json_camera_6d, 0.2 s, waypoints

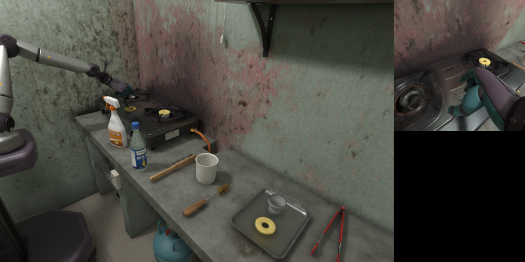R -439 -234 1331, 4 48 88, 99 7 -9, 47, tips 15 4 125, 15 89 126, 6 44 74, -10 40 66, -22 39 60. Base. Camera 636, 3 -88 -47
{"arm": {"position": [-0.439, -0.234, 1.331], "rotation": [0.107, -0.875, 0.473, 0.993, 0.073, -0.091], "gripper": 0.047, "thumb": [0.015, 0.004, 0.125], "index": [0.015, 0.089, 0.126], "middle": [0.006, 0.044, 0.074], "ring": [-0.010, 0.040, 0.066], "little": [-0.022, 0.039, 0.060]}, "base": [0.000, 0.000, 0.000]}

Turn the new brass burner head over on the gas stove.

{"arm": {"position": [-0.434, -0.213, 1.289], "rotation": [0.279, -0.859, 0.429, 0.945, 0.166, -0.282], "gripper": 0.046, "thumb": [0.015, 0.004, 0.125], "index": [0.015, 0.089, 0.126], "middle": [0.006, 0.044, 0.075], "ring": [-0.010, 0.040, 0.066], "little": [-0.021, 0.039, 0.060]}, "base": [0.000, 0.000, 0.000]}
